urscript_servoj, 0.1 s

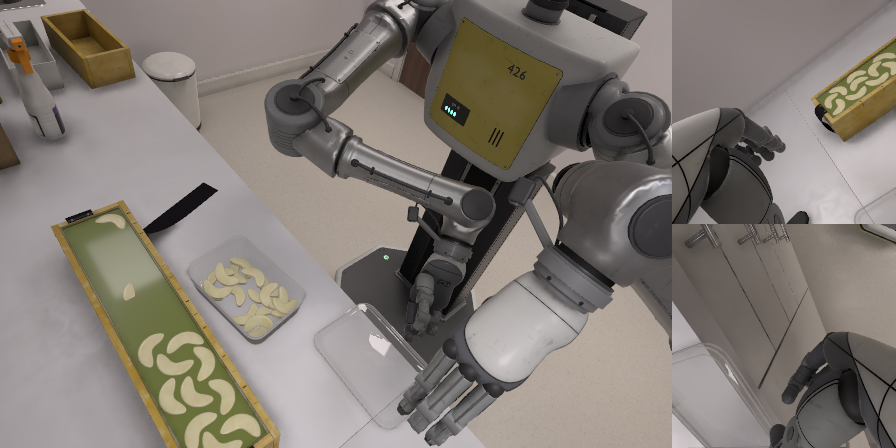R joints 78 5 -81 108 -154 87 89, 472 221 5, 86 50 -9, -8 -4 -100, 12, tips 16 31 122, 18 71 123, 7 47 80, -11 44 71. L joints 47 64 -18 128 62 -102 55, 595 319 208, 0 0 -100, -100 0 0, 104, tips 9 10 133, 25 -112 135, 7 -113 135, -11 -113 131. Torso joints 692. Camera 856 343 632, -51 -45 -74, -76 63 14
servoj([1.3598, 0.0941, -1.4153, 1.8834, -2.6889, 1.5186, 1.5466]) # right
rq_move(226) # right
set_thumb([0.016, 0.031, 0.122]) # right
set_index([0.018, 0.071, 0.123]) # right
set_middle([0.007, 0.047, 0.080]) # right
set_ring([-0.011, 0.044, 0.071]) # right
servoj([0.8227, 1.1164, -0.3088, 2.2384, 1.0859, -1.7793, 0.9563]) # left
rq_move(0) # left
set_thumb([0.009, 0.010, 0.133]) # left
set_index([0.025, -0.112, 0.135]) # left
set_middle([0.007, -0.113, 0.135]) # left
set_ring([-0.011, -0.113, 0.131]) # left
set_torso([0.692])

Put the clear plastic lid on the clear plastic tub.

servoj([1.3592, 0.0973, -1.4138, 1.8838, -2.6848, 1.5160, 1.5400]) # right
set_thumb([0.017, 0.031, 0.122]) # right
set_index([0.018, 0.070, 0.123]) # right
set_middle([0.007, 0.046, 0.080]) # right
set_ring([-0.010, 0.044, 0.071]) # right
